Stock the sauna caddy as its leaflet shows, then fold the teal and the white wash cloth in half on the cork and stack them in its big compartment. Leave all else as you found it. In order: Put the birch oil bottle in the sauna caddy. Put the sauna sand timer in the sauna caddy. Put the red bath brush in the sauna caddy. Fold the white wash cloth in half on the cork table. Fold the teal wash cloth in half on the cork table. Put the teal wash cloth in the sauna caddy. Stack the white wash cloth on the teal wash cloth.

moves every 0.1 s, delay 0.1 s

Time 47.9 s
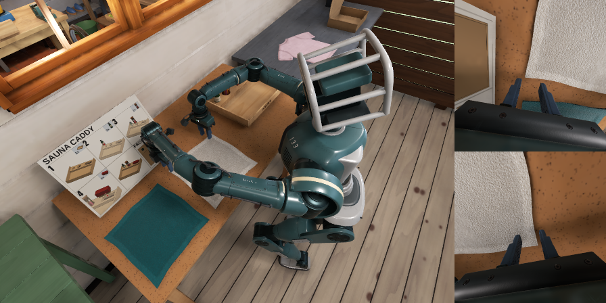C552 R465711444505600496423507564036e525656490 L426711397505600495577493437036e476651347

R506500511 L503500508
R503500507500501499500 L502500504
hold
R500500500500500500500
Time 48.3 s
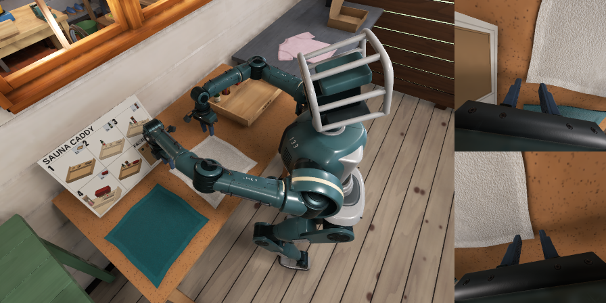C552 R467711448506600495424507564036e527656492 L427711400505600495576493436036e476651348

hold
R500500500
hold
hold
R500505500 L500505501
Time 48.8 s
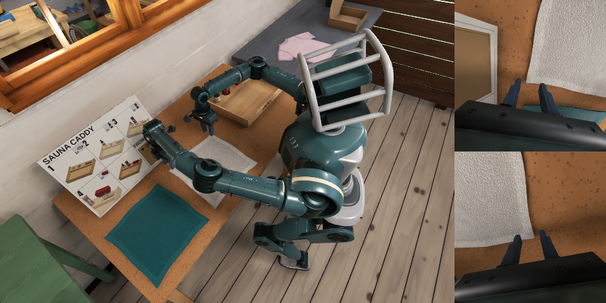C552 R467711448505600495423507564036e527656492 L427711400505600495576493436036e476651348

R500510500 L501511501
R501515501 L501515501
R501516501 L500515501
R500513500 L500513501
